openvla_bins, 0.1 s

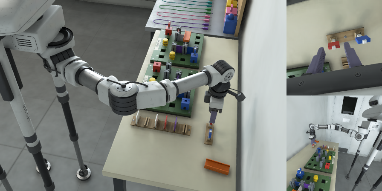R 277 79 1243, 0 73 68, -21 67 -71, 44. Base. Camera 1807, 0 -73 -69

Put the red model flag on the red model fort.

128 132 133 128 128 128 102 128 128 128
